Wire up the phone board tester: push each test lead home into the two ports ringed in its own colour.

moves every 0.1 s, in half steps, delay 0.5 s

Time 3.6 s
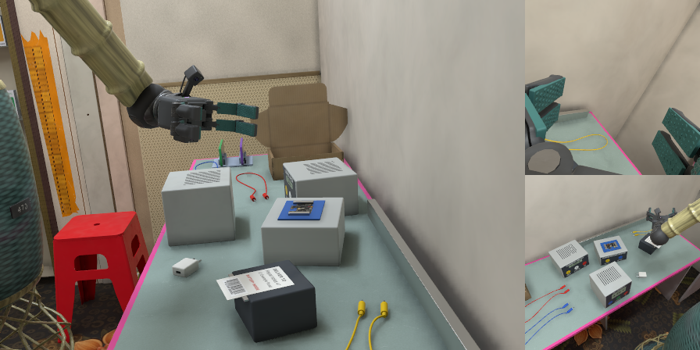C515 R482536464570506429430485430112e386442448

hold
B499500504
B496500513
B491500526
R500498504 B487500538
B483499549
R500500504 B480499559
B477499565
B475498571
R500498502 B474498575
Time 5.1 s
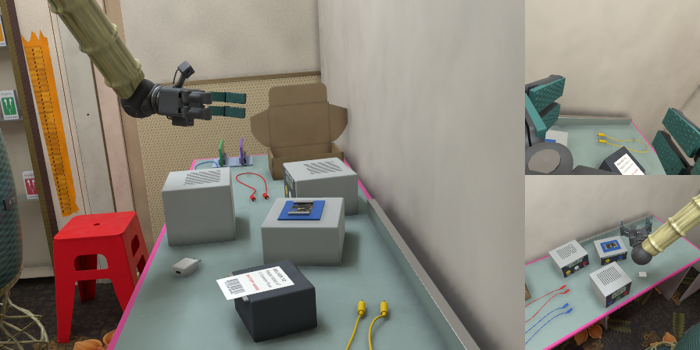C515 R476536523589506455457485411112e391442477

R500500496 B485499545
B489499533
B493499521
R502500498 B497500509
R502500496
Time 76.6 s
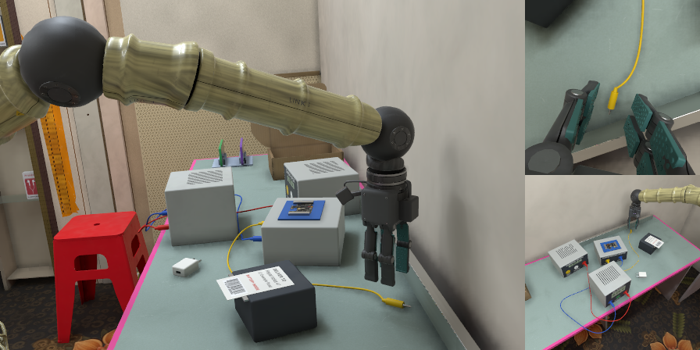C515 R544602457500600501562500579044e433507428

R499546506500494500500
R500548504500494500500
R498540504
R498528504
R500514502
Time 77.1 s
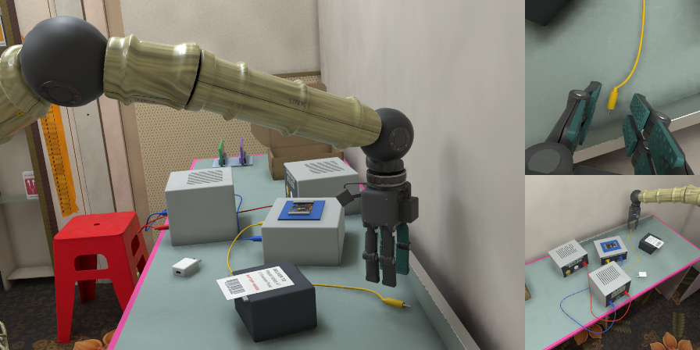C515 R544606458500600500560500580028e434508428

hold
hold
hold
R498500502500500500472
hold
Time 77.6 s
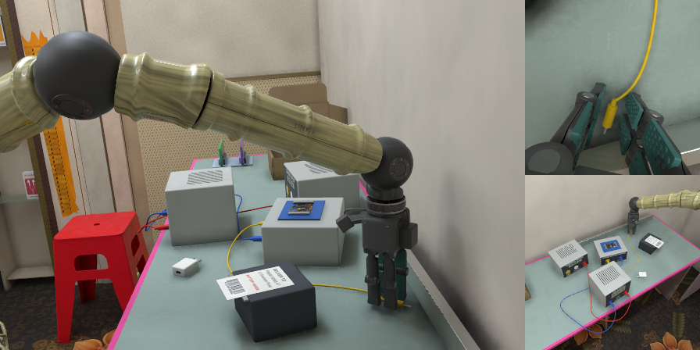C515 R544616459500600500558500581028e436512430

hold
hold
R500496500
R500488500
R498478502e497494494
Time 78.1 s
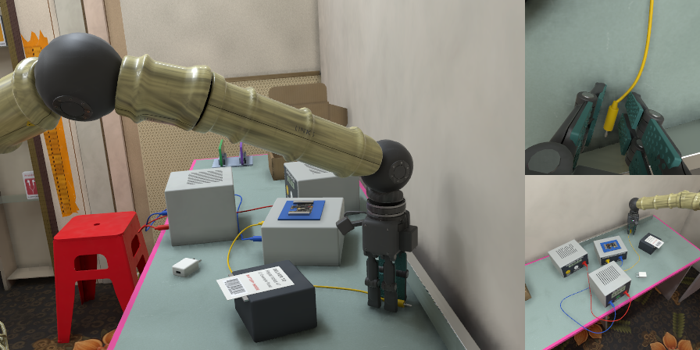C515 R544616459500600500558500581024e436512430

R498466502e493488493
R500460502e492484497
R500472502e496490500
Re498496500
hold
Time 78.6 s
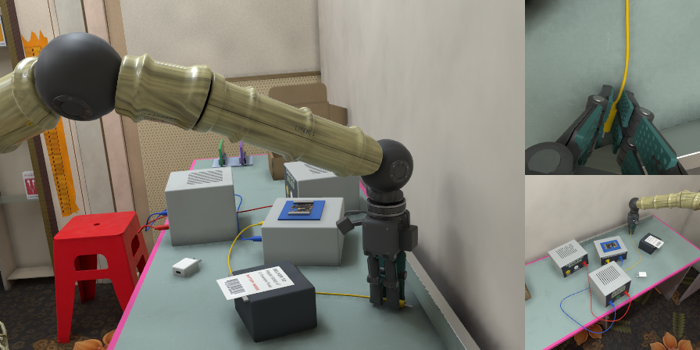C515 R544615459500600500558500581011e436511429

hold
hold
R475484511498498498500
R451472527496496496500
R435456543493496489500e458436477
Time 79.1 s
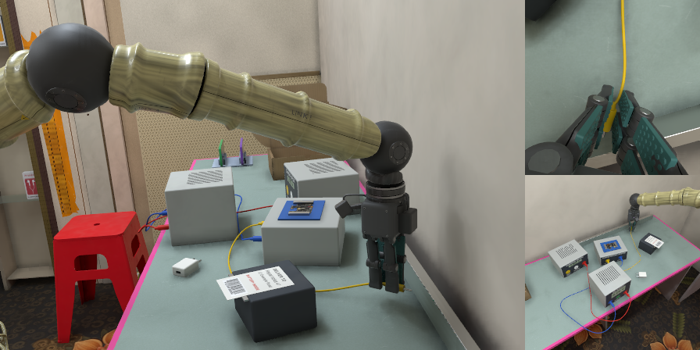C515 R544609459500600500558500581011e435509429

R429450557490494485500e453424485
R430448567486490480500e453414505
R434448571483490476500e453408525
R440452572483490472500
R446454575483488470500
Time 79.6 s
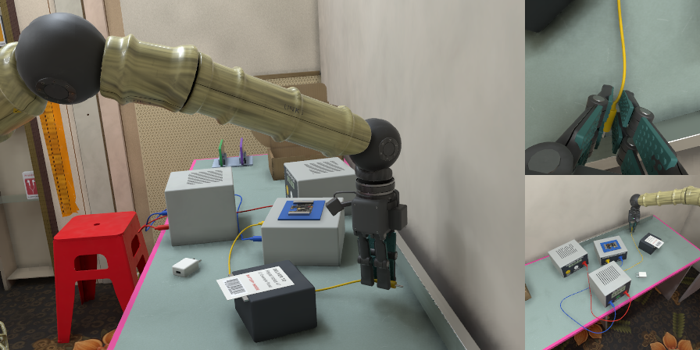C515 R537605462503600498556500583011e429500425

R449454579483486470500e462410574
R451456583485486472500e463418582
R452458585487486474500e462426588
R454460590488484477500e462436590
R456462594490482481500e467450579
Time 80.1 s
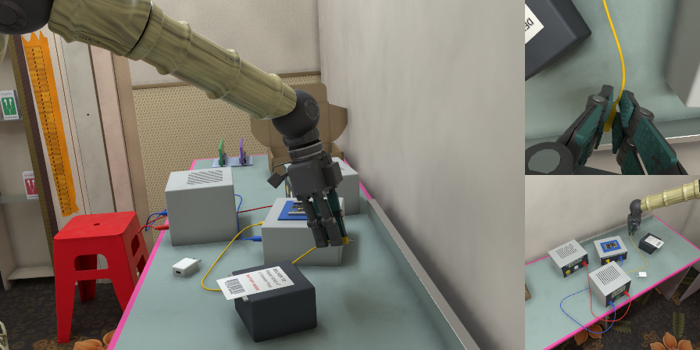C515 R519592481528595485549499587011e416474434

R457466596493482487500e473464565
R461472596499484494500e480474552
R461476600500482498500e487482543
R463480603500482500500e492488539
R467486603500482504500e498496540
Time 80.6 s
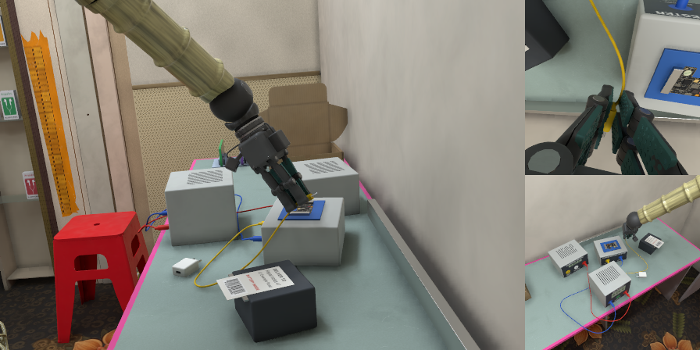C515 R506580505553582480535500594011e405455457

R471492603501482508500e508504533
R472498606504482515500e521514524
R474508606506482523500e538530516
R476518606503484528500e555546514
R483526603502484532500e567558517
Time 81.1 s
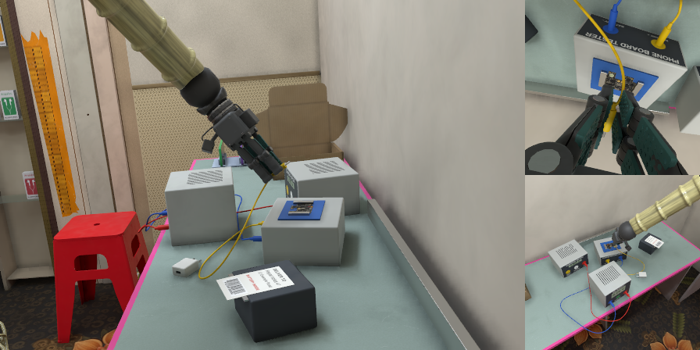C515 R495573532560579487519501598011e402450471

R487534599502486534500e572568522
R490544593502486536500e575580530
R494554590502488536500e574588542
R501564585500488534500e569592552
R503574581498488532500e564596561
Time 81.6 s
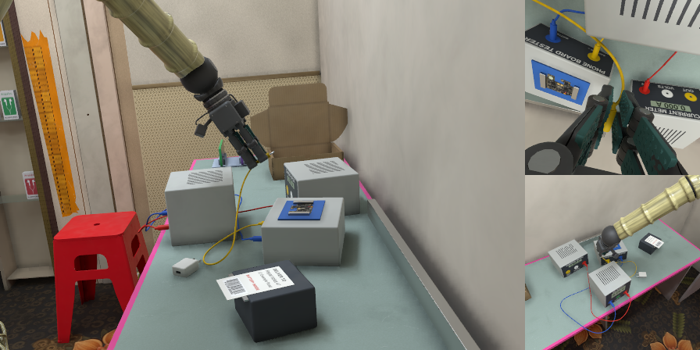C515 R487576564542591498502502600011e413459478

R506580571499492526500e554594562
R509580561500494518500e542586559
R511566545501496510500
R509548529502496504500
R504524515
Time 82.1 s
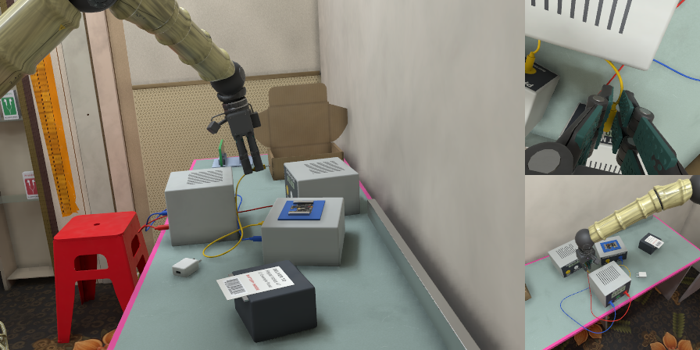C515 R486589586513599500491501600011e432483491

hold
R498500500
hold
R500500500
hold
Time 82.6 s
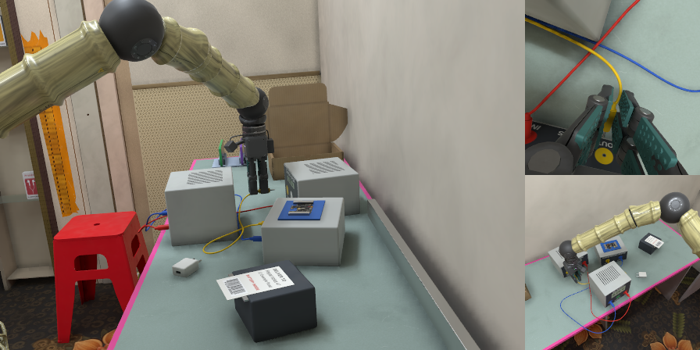C515 R488607600500600500485500599011e439498503

hold
R500498498
hold
hold
hold
R513498507
